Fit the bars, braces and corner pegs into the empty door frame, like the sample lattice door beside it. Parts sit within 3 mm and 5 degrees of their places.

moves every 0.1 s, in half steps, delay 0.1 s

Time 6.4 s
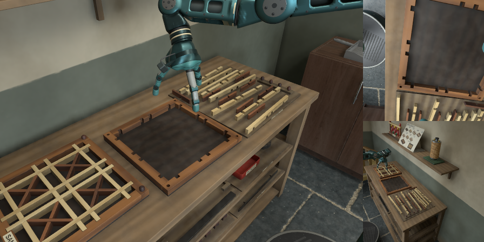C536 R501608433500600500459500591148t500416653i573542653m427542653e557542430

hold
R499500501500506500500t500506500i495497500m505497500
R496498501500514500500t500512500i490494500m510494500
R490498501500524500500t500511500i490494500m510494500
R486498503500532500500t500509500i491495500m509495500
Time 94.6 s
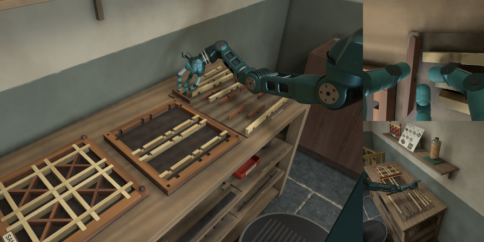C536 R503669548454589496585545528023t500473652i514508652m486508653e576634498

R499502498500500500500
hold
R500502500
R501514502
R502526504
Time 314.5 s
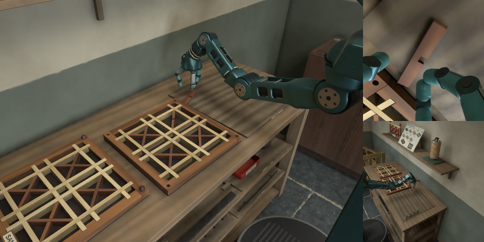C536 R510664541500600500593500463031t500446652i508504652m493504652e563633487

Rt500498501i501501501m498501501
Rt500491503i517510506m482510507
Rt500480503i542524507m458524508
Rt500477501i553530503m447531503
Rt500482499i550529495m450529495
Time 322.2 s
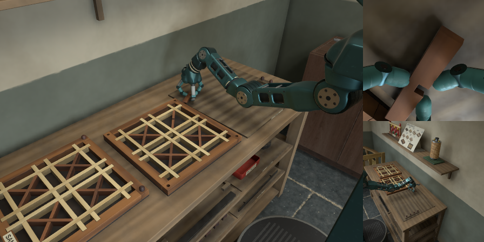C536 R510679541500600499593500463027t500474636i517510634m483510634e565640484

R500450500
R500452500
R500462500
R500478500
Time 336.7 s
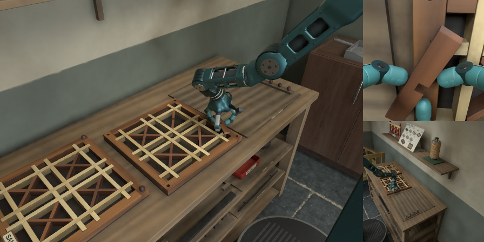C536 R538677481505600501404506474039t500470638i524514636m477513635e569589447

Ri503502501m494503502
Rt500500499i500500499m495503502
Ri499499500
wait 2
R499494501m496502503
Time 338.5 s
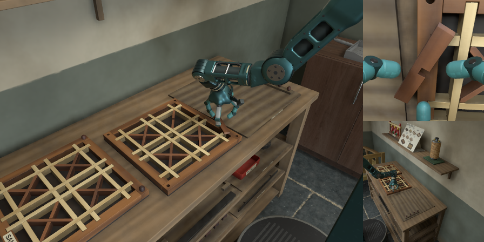C536 R538668481506600501404506474071t500456647i538522647m462522647e573592445

Rt500468503
Rt500481499i517510499m483510499
hold
Rt500497499
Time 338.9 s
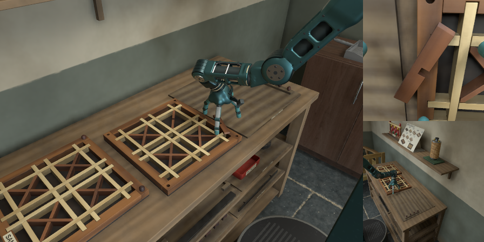C536 R538668481506600501404506474147t500417653i570541653m429541653e573592445

hold
Rt500506500i498499500m503499500
R494494506499504510500t500513500i493496500m508496500
R490486513496510521500i490494500m510494500
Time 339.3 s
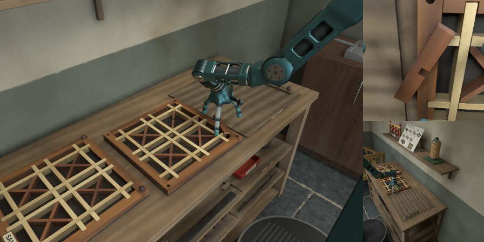C536 R538668481505600501404505474147t500419653i572541653m429541653e573592445

R482478524492520534500t500509500i491495500m510494500
R474474533492528543500t500505500i491495500m510494500
R464470543495536543500t500505500i491495500m510494500
R457470548498542537500t500504500i491495500m510494500
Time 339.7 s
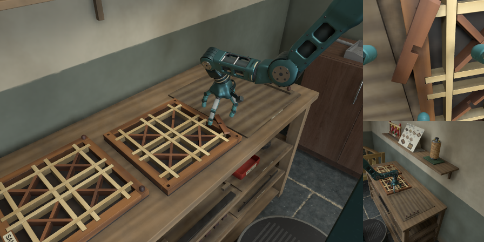C536 R533663486479598498403479490120t500431653i560535653m442534653e579595446

R450470552501548534500t500506500i491495500m510494500
R450472552505550530500t500507500i491495500m510494500
R452472553506552525500t500508500i491495500m510494500
R454472551506552522500t500508500i491495500m510494500
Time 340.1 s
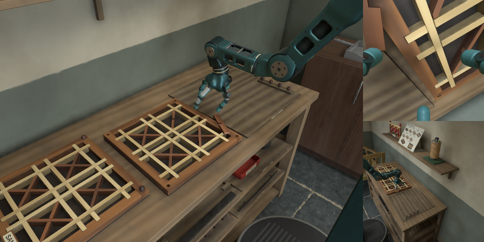C536 R522657498459590511412457522098t500439653i549528653m453527653e580594451

R457472550506554517500t500508500i490494500m510494500
R462472549506556511500t500508500i490494500m510494500
R464472546506556508500t500508500i490494500m511494500
R470476540504556504500t500510500i489494500m511494500
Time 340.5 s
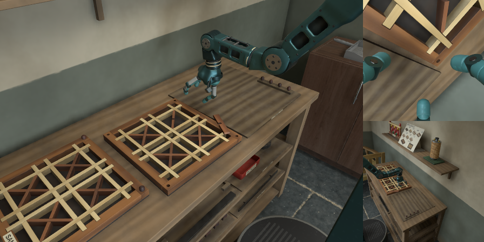C536 R514651509458585532432447551074t500449653i538522653m465520653e576590455

R475476535501558501500t500512500i489493500m511494500
R481476532499558499500t500512500i488493500m505497500
R491478527494558497500t500513499i494497499m505497499
R496480521490556496500t500513499i495497499
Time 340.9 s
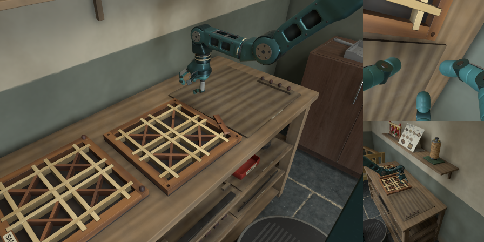C536 R509646516474584547459446574047t500462653i525515653m475514653e568583459

R503480514486556495500t500503499i495497498m506497498
R510480510482554496500t500508497i485491494m514492494
R518482504480554498500t500503500i499500500m500500501
R524484498476552499500t500506498i495497498m504498498
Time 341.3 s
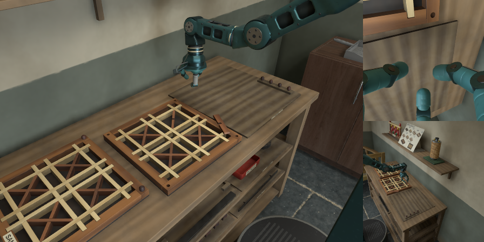C536 R511642519495590543490456589026t500472651i516509650m484509649e562574466

R528486494473552502500t500512496i489494494m511494494
R532488489470550505500t500500501i505503502m495503502
R536490485468548508500
R539490482468546511500
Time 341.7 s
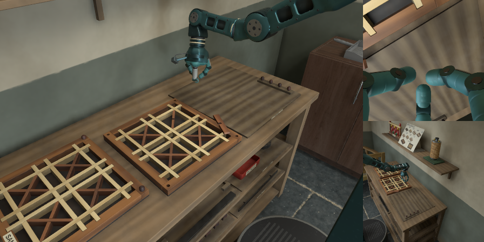C536 R517639517506597524526475593019t500479650i514508649m486508649e563570472

R543492478468546513500
R546494475468544516500
R549494472467542521500
R547496471468542525500
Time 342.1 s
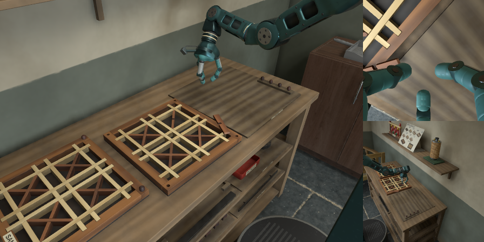C536 R526638511500600500556500583034t500474652i522513652m478513653e573577473

R550498468468540528500
R549500466471538530500
R549500466472538532500
R547502465473536535500
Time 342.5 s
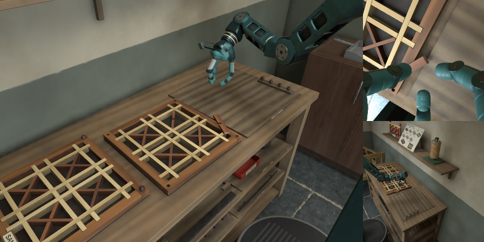C536 R535637504476595481574530560035t500474652i522513652m478513653e589589467

R547504465474534539500
R544506465477532542500
R542508468480530544500
R536508471481528546500
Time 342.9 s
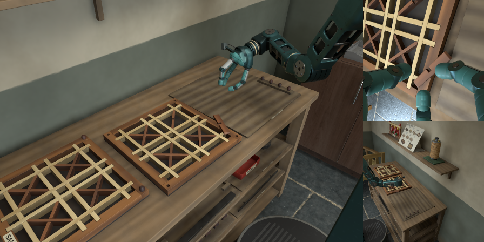C536 R544637497446580475572560534035t500474652i522513652m478513653e603598455

R529510475483522541500
R521512484487514534500
R514510491492510526500
R508506494495508520500
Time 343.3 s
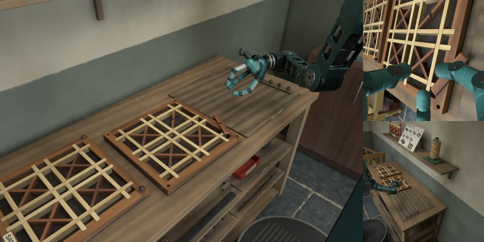C536 R549638492422558477556581517035t500474652i522513652m478513653e609601446

R504504496
hold
hold
hold
R500508500e500508500
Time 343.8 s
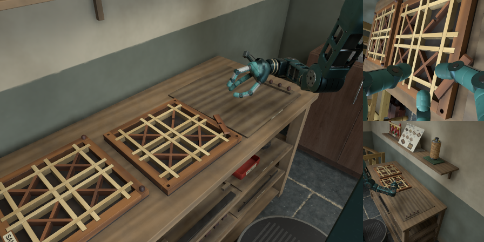C536 R550639492418553478551585514035t500474652i522513652m478513653e610602445

R500522500e500522500
R500536500e500536500
R500548500e500542503
R500552500e499542504
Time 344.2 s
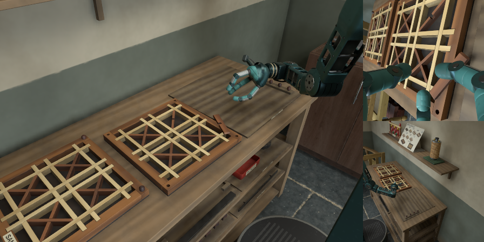C536 R550644492418553478551585514035t500474652i522513652m478513653e610606445

R500548500e500542503
R500544500e500542500
R500542500e500542500
R500538500e500542500
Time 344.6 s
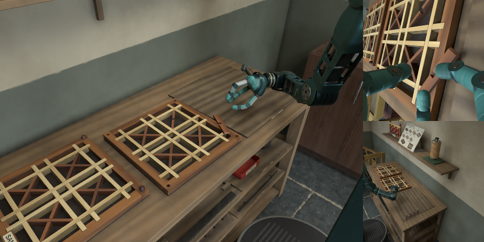C536 R550655492418553478551585514035t500474652i522513652m478513653e610614445

R500540500e500542500
R500542500e500542500
R500542500e500542500
R500532500e500544497
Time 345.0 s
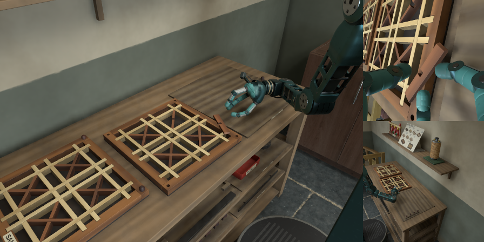C536 R550663492418553478551585514035t500474652i522513652m478513653e610623445

R500518500e500534494
hold
hold
hold
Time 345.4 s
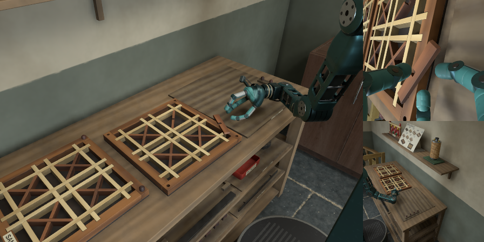C536 R550667492418553478551585514035t500474652i522513652m478513653e610630445

hold
Ri499499500
Rm502499500
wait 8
R500516500
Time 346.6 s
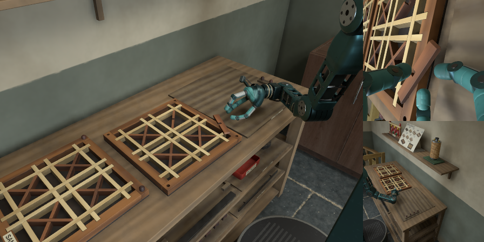C536 R550667492418553478551585514032t500474652i521512652m479512653e610630445

R499534499
R497540497
R491534497
R484524496
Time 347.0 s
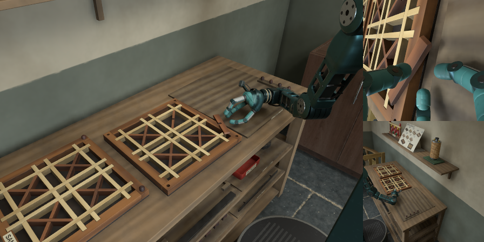C536 R550673491418553478551585514032t500474652i521512652m480512653e610629447

R476514493
R472504492
R470500491
R474500492
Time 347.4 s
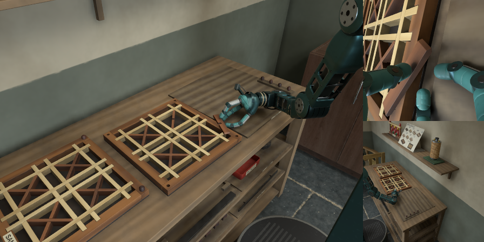C536 R544675490418553478551585514032t500474652i521512652m480512653e609629448

R480500495
R489500497
R496500499
hold
